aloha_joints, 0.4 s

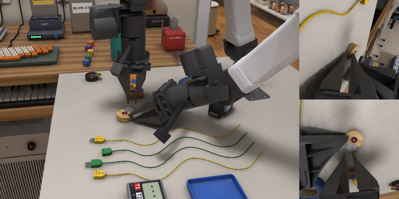R joints 6 16 105 60 91 116, 406 -224 43, 0 -1 -100, 94 -33 1, 15. L joints 63 45 97 -22 108 -79, 409 -188 15, 64 -60 -48, 36 -32 88, 13. Camera 552 413 413, -25 -83 -50, -96 28 1
[1.105, 0.786, 1.698, -0.387, 1.879, -1.381, 0.17, 0.110, 0.272, 1.828, 1.039, 1.582, 2.019, 0.19]

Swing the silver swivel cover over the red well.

[1.105, 0.786, 1.698, -0.390, 1.881, -1.381, 0.13, 0.110, 0.273, 1.834, 1.033, 1.582, 2.019, 0.19]
